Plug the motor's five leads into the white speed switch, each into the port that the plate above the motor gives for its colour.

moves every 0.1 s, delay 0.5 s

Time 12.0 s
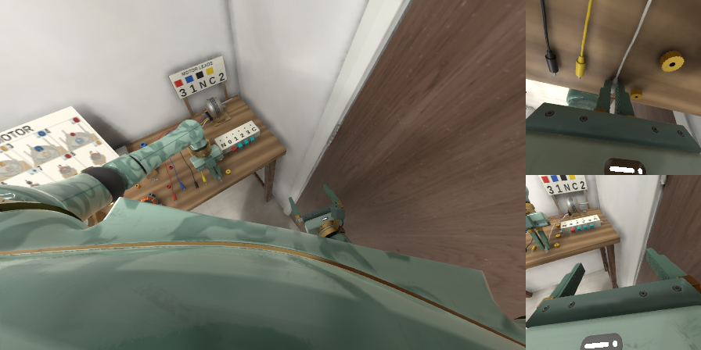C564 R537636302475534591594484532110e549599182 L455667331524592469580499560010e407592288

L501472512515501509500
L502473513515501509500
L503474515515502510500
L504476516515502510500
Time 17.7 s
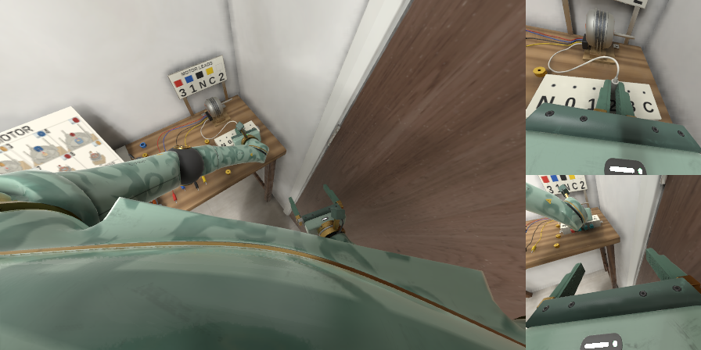C564 R537636302475534591594484532110e549599182 L473656386459540582589500545010e453590301

L500498499501500501512
L500499499
L501500499500499500500
L500500499
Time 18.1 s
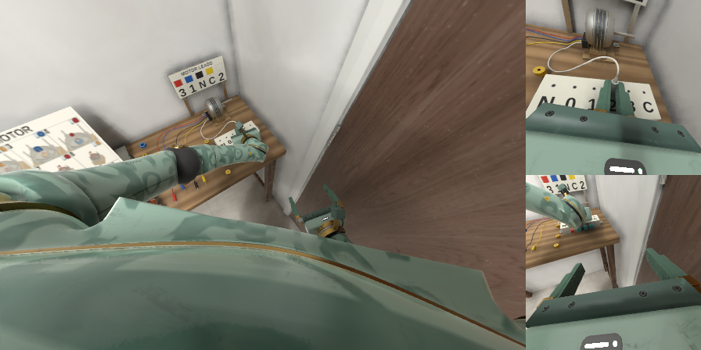C564 R537636302475534591594484532110e548598182 L473656386460541582590500544010e452590302

L502497495498500499500
L502493488496500498500
L501489480492500496500e465500503
L497487475487500493500
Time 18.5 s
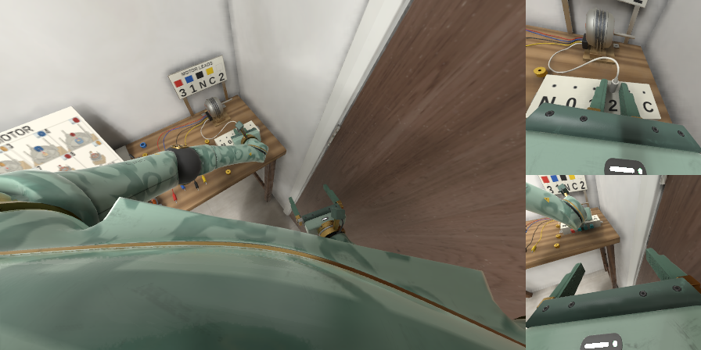C564 R537636302475534591594484531110e549599182 L473656386459540582589500545022e453590302

L493488474484500492500
L490490476483500492500
L488493477483499492500
L487495478484499492500
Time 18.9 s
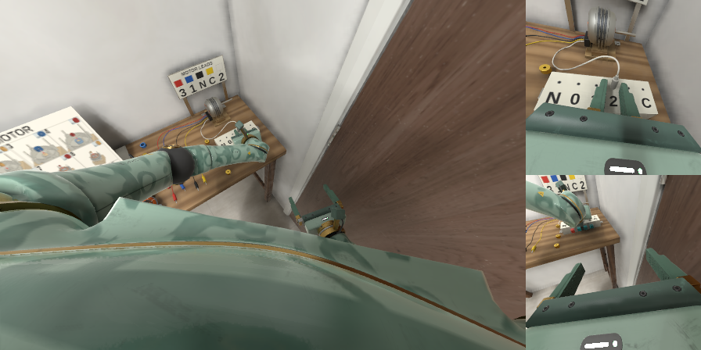C564 R537636302475534591594484532110e549599182 L473653381460547579589500545022e444591302

L485496478484500492500
L484496479483500492500
L484497480483500492500
L484498480483499492500
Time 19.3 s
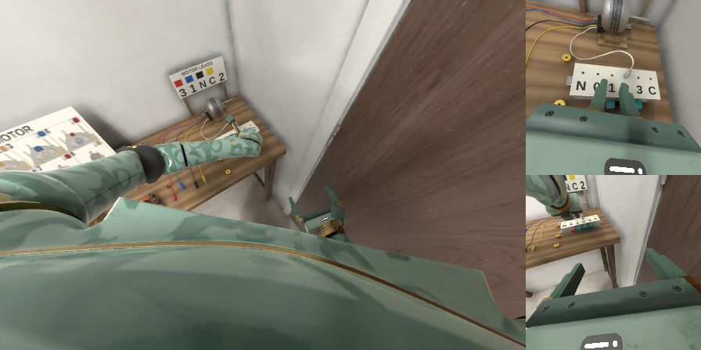C564 R537636302475534591594484532110e549599182 L470649370468569565589500545022e427590301

L484500480483499492500
L483500481483500491500
L483501481483500491500
L483501481483499492500
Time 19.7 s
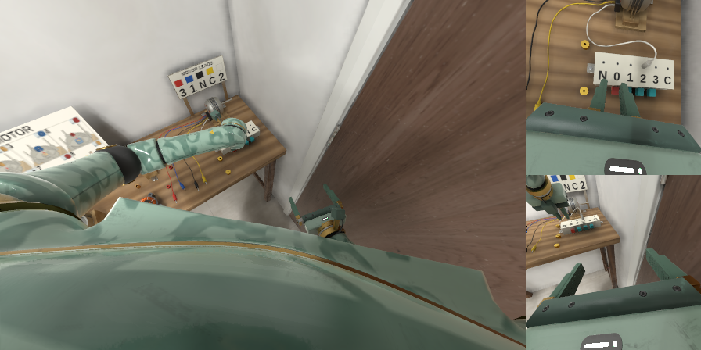C564 R537636302475534591594484532110e549599182 L463647361477586546589500545022e415587299

L483502482483499492500
L482502482483500491500
L482503481484500491500
L481504481484500492500
